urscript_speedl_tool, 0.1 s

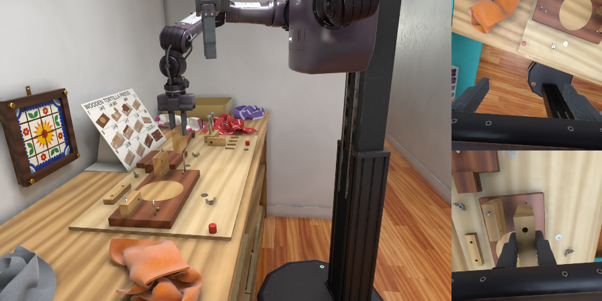R -163 269 999, 0 100 0, 99 0 -14, 24. L -35 18 702, 0 100 0, -9 0 100, 110. Base. Camera 1279, -1 32 95, 100 4 0

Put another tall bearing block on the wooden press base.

speedl(in_tool([0.004, -0.001, 0.016, 0.00, 0.00, 0.00]), a=5) # right
rq_move(254) # right
speedl(in_tool([0.000, 0.000, 0.000, 0.00, 0.00, 0.00]), a=5) # left
rq_move(0) # left
set_base([0.000, 0.000, 0.00])
